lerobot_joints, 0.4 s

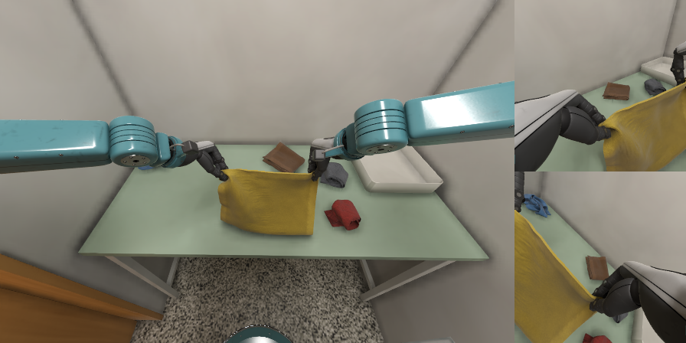R joints 126 49 -125 126 63 -58 86, 470 -188 1005, -7 7 -100, 100 1 -6, 0, tips 15 40 125, 22 51 126, 4 48 124. L joints 107 43 -109 115 65 -39 87, 490 54 1006, -15 -48 -87, -98 19 6, 0, tips 16 -41 125, 21 -53 126, 5 -45 125. Torso joints 309. Base. Head -5 46. Camera 148 -7 1366, 69 -6 -72, -9 -100 0
{"right_j1.pos": 126.1, "right_j2.pos": 49.2, "right_j3.pos": -125.1, "right_j4.pos": 125.9, "right_j5.pos": 63.2, "right_j6.pos": -58.0, "right_j7.pos": 86.2, "right_grip.pos": 0, "right_thumb_x.pos": 15.1, "right_thumb_y.pos": 39.7, "right_thumb_z.pos": 125.1, "right_index_x.pos": 22.1, "right_index_y.pos": 50.5, "right_index_z.pos": 125.8, "right_middle_x.pos": 4.5, "right_middle_y.pos": 47.5, "right_middle_z.pos": 124.0, "left_j1.pos": 107.5, "left_j2.pos": 42.6, "left_j3.pos": -109.4, "left_j4.pos": 114.9, "left_j5.pos": 64.8, "left_j6.pos": -38.6, "left_j7.pos": 86.7, "left_grip.pos": 0, "left_thumb_x.pos": 15.8, "left_thumb_y.pos": -40.9, "left_thumb_z.pos": 124.9, "left_index_x.pos": 21.3, "left_index_y.pos": -53.2, "left_index_z.pos": 126.2, "left_middle_x.pos": 4.9, "left_middle_y.pos": -45.4, "left_middle_z.pos": 125.2, "t1.pos": 309.2, "forward.pos": 0.0, "left.pos": 0.0, "turn_left.pos": 0.0, "pan.pos": -5.0, "tilt.pos": 46.0}

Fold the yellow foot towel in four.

{"right_j1.pos": 120.3, "right_j2.pos": 47.5, "right_j3.pos": -123.6, "right_j4.pos": 119.2, "right_j5.pos": 61.3, "right_j6.pos": -55.5, "right_j7.pos": 83.6, "right_grip.pos": 0, "right_thumb_x.pos": 19.4, "right_thumb_y.pos": 74.4, "right_thumb_z.pos": 107.7, "right_index_x.pos": 17.9, "right_index_y.pos": 26.2, "right_index_z.pos": 113.9, "right_middle_x.pos": 4.9, "right_middle_y.pos": 39.6, "right_middle_z.pos": 119.6, "left_j1.pos": 104.1, "left_j2.pos": 39.7, "left_j3.pos": -109.9, "left_j4.pos": 107.3, "left_j5.pos": 66.7, "left_j6.pos": -34.5, "left_j7.pos": 82.0, "left_grip.pos": 0, "left_thumb_x.pos": 19.7, "left_thumb_y.pos": -74.5, "left_thumb_z.pos": 107.8, "left_index_x.pos": 19.1, "left_index_y.pos": -29.2, "left_index_z.pos": 114.1, "left_middle_x.pos": 4.8, "left_middle_y.pos": -35.0, "left_middle_z.pos": 118.8, "t1.pos": 306.9, "forward.pos": 0.2, "left.pos": -0.1, "turn_left.pos": 0.0, "pan.pos": -5.0, "tilt.pos": 46.0}
